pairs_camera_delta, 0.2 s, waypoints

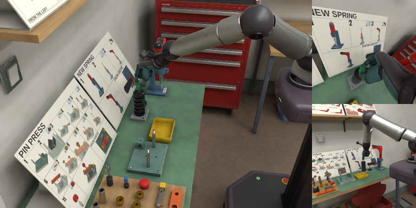R -71 -80 1352, -29 86 41, -52 -50 69, 7, tips 15 32 124, 16 63 125, 7 45 62, -10 43 56, -22 41 51. Camera 895, 0 -81 -59

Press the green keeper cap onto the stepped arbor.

position x=+0 y=+6 z=+4 grip=-7 thumb thumb_x=+2 thumb_y=+16 thumb_z=-5 index index_x=+2 index_y=-16 index_z=-5 middle middle_x=+0 middle_y=+0 middle_z=+0 ring ring_x=+0 ring_y=+0 ring_z=+0 little little_x=+0 little_y=+0 little_z=+0
